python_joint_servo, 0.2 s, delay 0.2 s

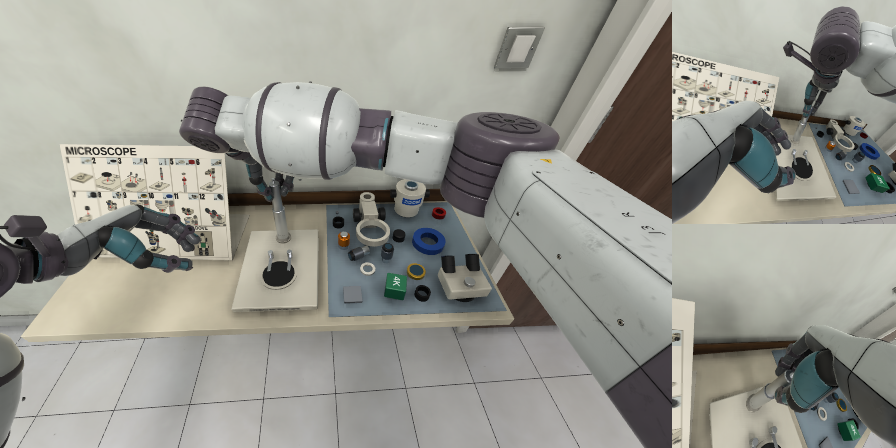R joints 115 7 -88 80 49 -106 112, 818 117 928, 1 0 -100, 73 -69 1, 16, tips 20 39 153, 34 76 155, 9 75 154. L joints 33 34 15 133 61 -81 48, 594 253 960, 11 -70 -70, -99 -15 0, 32, tips 21 -32 153, 33 -84 155, 9 -84 154. Torso joints 395. Base. Head -3 43. Camera 232 -4 1352, 73 -4 -68, -5 -100 0
right.servo_j([1.999, 0.114, -1.535, 1.398, 0.863, -1.852, 1.950])
right.gripper.move(0.016)
right.move_thumb(0.020, 0.039, 0.153)
right.move_index(0.034, 0.076, 0.155)
right.move_middle(0.009, 0.075, 0.154)
left.servo_j([0.578, 0.585, 0.263, 2.328, 1.067, -1.409, 0.832])
left.gripper.move(0.032)
left.move_thumb(0.021, -0.032, 0.153)
left.move_index(0.033, -0.084, 0.155)
left.move_middle(0.009, -0.084, 0.154)
torso.move(0.395)
base.move(0.000, 0.000, 0.000)
head.move(-0.052, 0.747)

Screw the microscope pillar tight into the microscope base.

right.servo_j([2.026, 0.260, -1.570, 1.561, 0.849, -1.502, 1.511])
right.gripper.move(0.020)
right.move_thumb(0.019, 0.037, 0.153)
right.move_index(0.034, 0.079, 0.154)
right.move_middle(0.009, 0.078, 0.153)
left.servo_j([0.581, 0.586, 0.262, 2.328, 1.066, -1.411, 0.834])
